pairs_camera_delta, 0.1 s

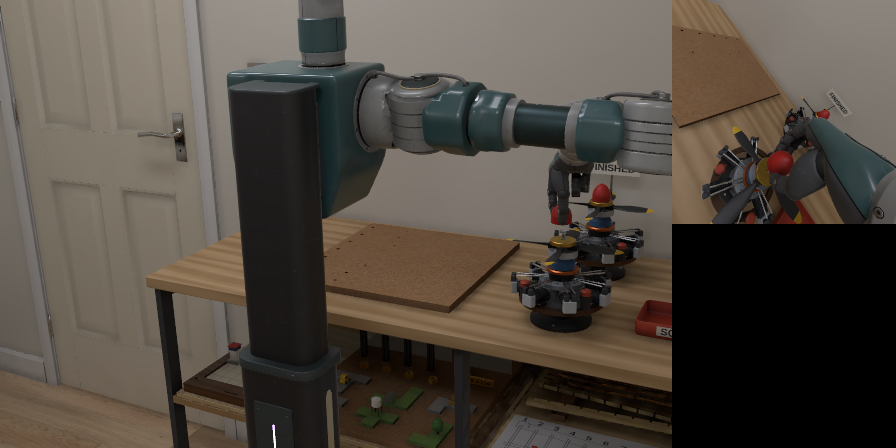R 418 -20 1590, 5 95 30, 11 -31 95, 30, tips 15 23 124, 24 67 125, 6 69 125, -10 43 56, -22 42 51. Base. Camera 695, -5 -95 -30

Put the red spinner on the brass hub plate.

position x=+3 y=+8 z=-2 rotation rx=-0.4 ry=+0.1 rz=-0.5 grip=-14 thumb thumb_x=+1 thumb_y=+18 thumb_z=-4 index index_x=-1 index_y=-8 index_z=-2 middle middle_x=+0 middle_y=-9 middle_z=-3 ring ring_x=+0 ring_y=+0 ring_z=+0 little little_x=+0 little_y=+0 little_z=+0 | base forward=+0 left=+0 turn_left=+0.0
